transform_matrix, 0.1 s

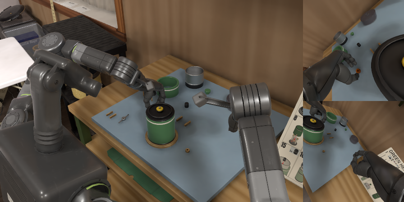R 449 -280 186, -1 0 -100, 88 47 -1, 0, tips 33 78 95, 29 109 121, 5 40 64, -10 38 59, -22 37 54. L 508 111 55, 0 0 -100, -100 -1 0, 27, tips 14 -26 124, 23 -68 125, 6 -68 125, -10 -40 66, -21 -39 60. Base. Camera -84 -587 745, 52 62 -59, 74 -67 -6
right matrix: -0.475 0.880 -0.008 0.449 0.880 0.475 0.002 -0.280 0.006 -0.006 -1.000 0.186; gripper: 0.000; thumb: 0.033 0.078 0.095; index: 0.029 0.109 0.121; middle: 0.005 0.040 0.064; ring: -0.010 0.038 0.059; little: -0.022 0.037 0.054
left matrix: 0.007 -1.000 0.001 0.508 -1.000 -0.007 -0.002 0.111 0.002 -0.001 -1.000 0.055; gripper: 0.027; thumb: 0.014 -0.026 0.124; index: 0.023 -0.068 0.125; middle: 0.006 -0.068 0.125; ring: -0.010 -0.040 0.066; little: -0.021 -0.039 0.060
base: 0.000 0.000 0.000

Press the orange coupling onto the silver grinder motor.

right matrix: -0.475 0.880 -0.008 0.449 0.880 0.475 0.002 -0.279 0.006 -0.006 -1.000 0.186; thumb: 0.033 0.078 0.094; index: 0.029 0.110 0.121; ring: -0.010 0.037 0.059; little: -0.022 0.038 0.055
left matrix: 0.007 -1.000 0.002 0.509 -1.000 -0.007 -0.002 0.111 0.002 -0.002 -1.000 0.054; thumb: 0.015 -0.026 0.124; ring: -0.010 -0.040 0.067
